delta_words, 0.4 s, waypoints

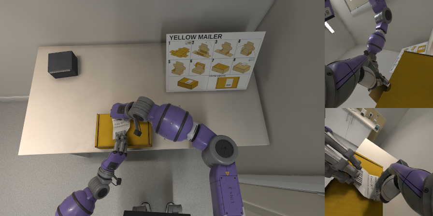R -163 823 228, 1 100 7, -98 -1 22, 21, tips 14 25 126, 21 61 125, 4 62 125, -12 63 121. L -154 803 140, 10 19 98, -58 81 -10, 0, tips 15 -43 124, 22 -49 125, 5 -47 125, -11 -43 119. Base. Camera 1721, 1 95 32, 100 -1 0

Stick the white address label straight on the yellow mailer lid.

R right 5 up 15 away 1 tipaway 0 close 15t502518495i500503501m499500501 L right 1 up 2 near 2 tipaway 0t510471485i496520489m500511493r500500500 B500500500
